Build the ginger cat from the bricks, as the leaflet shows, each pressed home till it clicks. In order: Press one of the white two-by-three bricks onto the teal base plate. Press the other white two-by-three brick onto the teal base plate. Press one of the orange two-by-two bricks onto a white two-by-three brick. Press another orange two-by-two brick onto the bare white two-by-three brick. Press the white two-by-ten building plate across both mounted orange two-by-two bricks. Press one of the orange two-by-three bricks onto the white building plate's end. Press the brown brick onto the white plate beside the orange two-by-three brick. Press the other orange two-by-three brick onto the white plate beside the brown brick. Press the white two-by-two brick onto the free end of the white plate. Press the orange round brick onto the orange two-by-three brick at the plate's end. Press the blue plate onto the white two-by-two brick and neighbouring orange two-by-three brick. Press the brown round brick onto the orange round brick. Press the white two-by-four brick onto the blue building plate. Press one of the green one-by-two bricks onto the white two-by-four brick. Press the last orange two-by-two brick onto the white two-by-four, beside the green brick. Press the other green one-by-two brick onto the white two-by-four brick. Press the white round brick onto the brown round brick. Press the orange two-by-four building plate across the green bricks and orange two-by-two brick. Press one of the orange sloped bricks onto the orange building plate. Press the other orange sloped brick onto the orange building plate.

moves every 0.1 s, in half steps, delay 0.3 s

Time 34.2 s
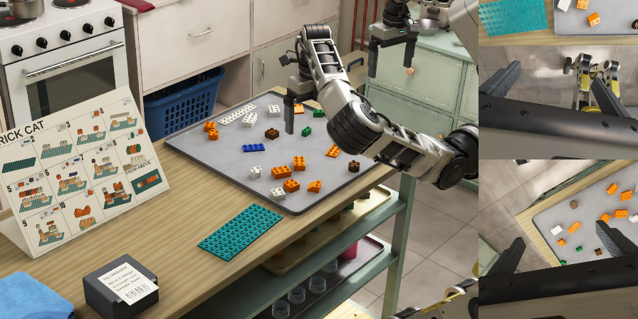C532 R602699673500600500414500449110e673657673 L546708616500600500586500552110e559671547

hold
B500500502
B500500508
B500500515
B500500523
L500500498 B500500531
B500500538
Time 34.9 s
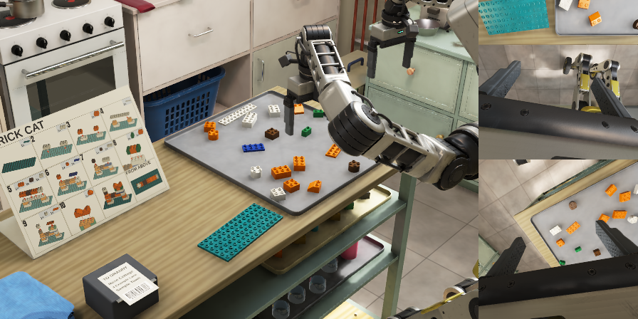C532 R600699671500600500415500447110e671657673 L545708613500600500584500554110e560671545

R498500498 B500500545
B500500551
B500500557
L500500498 B500500562
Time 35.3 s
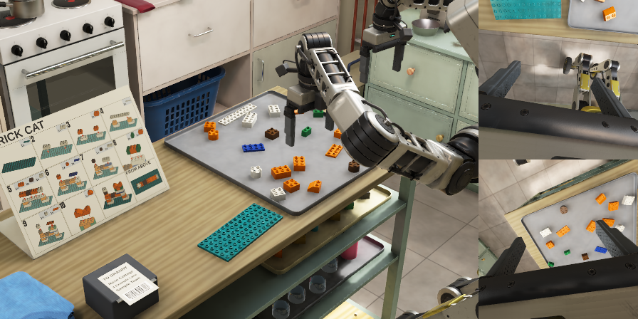C532 R592699663500600500422500437110e662657673 L544708599500600500578500563110e566671533

B500500567
B500500571
B500500575
B500500578
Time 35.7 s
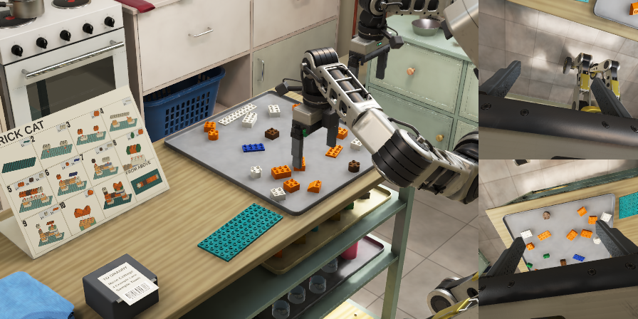C532 R581699647500600500435500424110e648657671 L546708575500600500565500576110e580671515

R500500498 B500500580
B500500581
B500500582
B500500582
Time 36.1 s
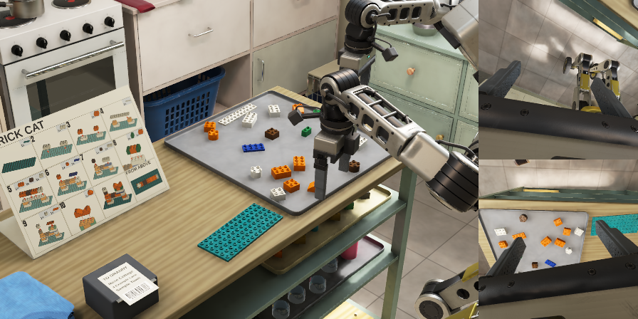C532 R571699625500600500455500411110e631657664 L554708547500600500545500589110e602671496

B500500582
B500500580
B500500578
B500500575
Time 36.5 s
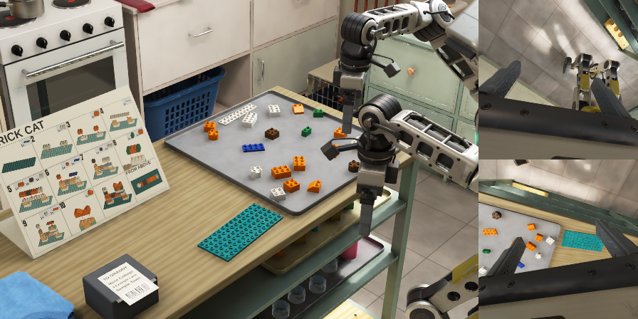C532 R567699600500600500479500402110e615657652 L570708520500600500521500598110e629671483

B500500571
B500500567
B500500562
R500500502 B500500556
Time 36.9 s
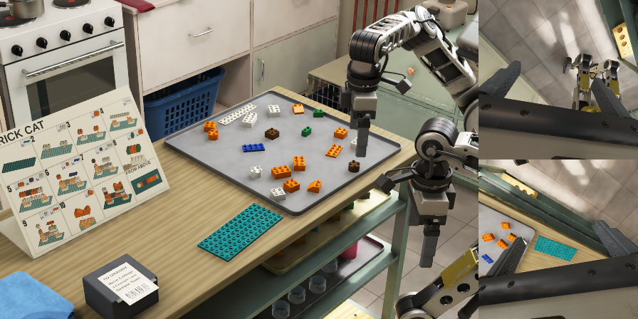C532 R569699577500600500502500400110e604657639 L590708500500600500498500600110e656671477

B500500550
B500500544
B500500538
L498500500 B500500531
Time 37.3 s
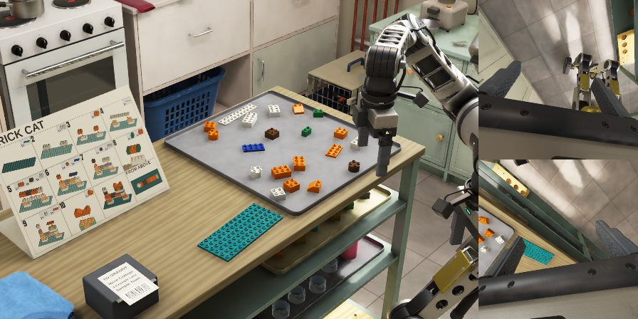C532 R574699560500600500519500402110e597657627 L608708488500600500480500598110e677671477

B500500523
R498500502 B500500515
L498500502 B500500508
B505500498
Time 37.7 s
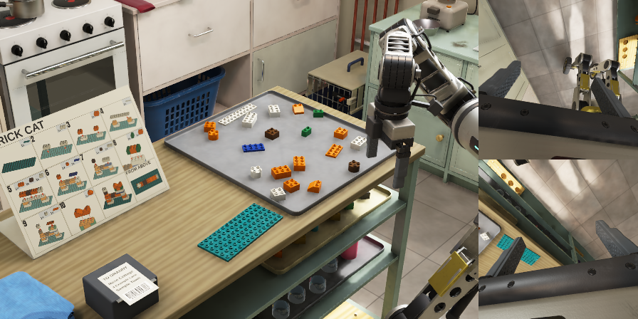C532 R578699551500600500529500404110e594657620 L619708482500600500471500596110e689671478

B517500485
B532499471
B545498460
R494502502 L494502500 B552498453
